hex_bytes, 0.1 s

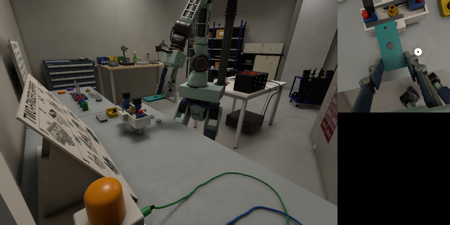R -24 191 706, -30 92 -24, -62 0 78, 49. Base. Camera 349, 0 38 92, 100 -1 0

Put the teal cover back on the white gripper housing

8EF842861800800800B6B800800800
